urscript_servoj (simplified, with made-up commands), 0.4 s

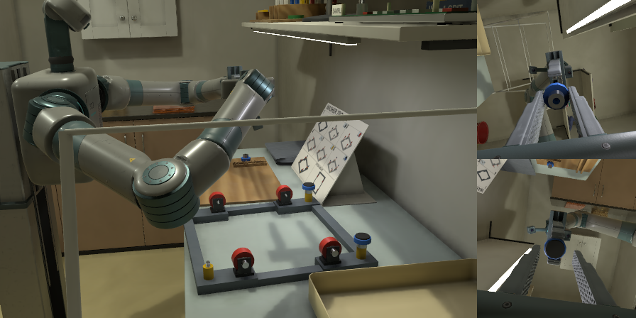R joints 72 52 -53 113 -43 46 -44, 542 -66 412, 0 99 -13, -100 0 0, 54. L joints 77 47 -73 116 -13 23 12, 543 -20 406, -1 -99 12, 0 12 99, 40. Torso joints 660. Base. Camera 401 -1333 594, 10 95 -29, 99 -11 -3
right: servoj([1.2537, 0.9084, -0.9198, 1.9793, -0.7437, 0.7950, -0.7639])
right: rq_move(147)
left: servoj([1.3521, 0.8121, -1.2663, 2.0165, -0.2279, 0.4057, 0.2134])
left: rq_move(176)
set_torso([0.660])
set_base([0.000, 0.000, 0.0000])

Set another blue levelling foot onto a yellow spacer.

right: servoj([1.2555, 0.9027, -0.9250, 1.9811, -0.7508, 0.7885, -0.7603])
left: servoj([1.3538, 0.8099, -1.2692, 2.0172, -0.2294, 0.4031, 0.2148])
left: rq_move(195)
set_base([0.000, 0.000, -0.0004])
